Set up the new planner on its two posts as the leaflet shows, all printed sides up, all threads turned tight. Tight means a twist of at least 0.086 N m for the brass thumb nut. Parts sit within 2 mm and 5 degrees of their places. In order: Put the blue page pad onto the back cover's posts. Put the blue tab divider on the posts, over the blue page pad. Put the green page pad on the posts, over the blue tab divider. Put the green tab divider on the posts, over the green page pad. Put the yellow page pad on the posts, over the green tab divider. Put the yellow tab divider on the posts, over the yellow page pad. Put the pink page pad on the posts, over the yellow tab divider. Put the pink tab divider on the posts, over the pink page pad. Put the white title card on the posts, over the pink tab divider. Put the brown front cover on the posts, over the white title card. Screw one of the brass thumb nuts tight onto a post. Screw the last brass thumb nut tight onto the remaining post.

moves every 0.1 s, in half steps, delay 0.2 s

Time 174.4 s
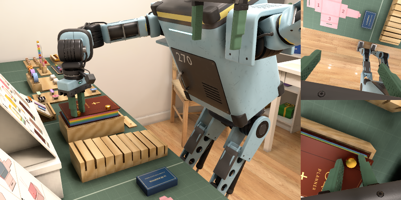C522 R438605469500600500486500401029e439550545 L534532397501600501452499587110e607497385

R500500500500380500500
R500500500500380500500
R500500500500380500500
R500500500500394500500
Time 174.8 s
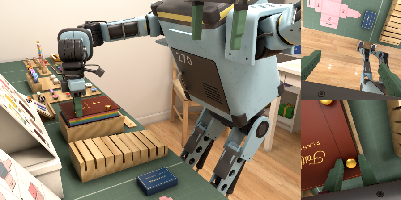C522 R438605469500600500559500419029e438549546 L534532397501600501452499587110e607497385

R500500500500418500500
R500500500500448500500
R500500500500476500500
hold
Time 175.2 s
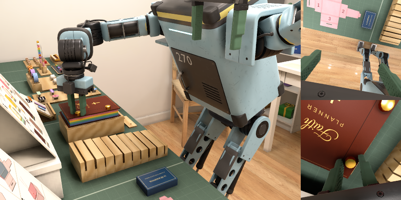C522 R438605469500600500597500476029e438548546 L534532397501600501452499587110e607497385

hold
R500500500500502500471
hold
hold
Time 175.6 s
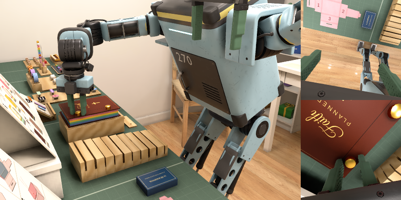C522 R438605469500600500598500482029e438548546 L534532397501600501452499587110e607497385

R500500500
R500500500500504500500
R500500500500524500500e499492497
R500500500500550500500
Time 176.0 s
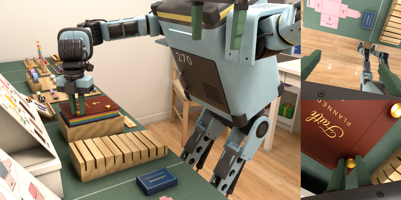C522 R438605469500600500598500481019e438548546 L534532397501600501452499587110e607497385

R500500500500582500500
R500500500500606500500
R500500500500616500500
R500500500500620500500
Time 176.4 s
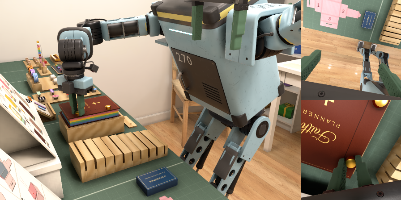C522 R438605469500600500580500440019e438548546 L534532397501600501452499587110e607497385

R500500500500620500500
R499500502500620500500
R499500502500620500500
R500500500500620500500
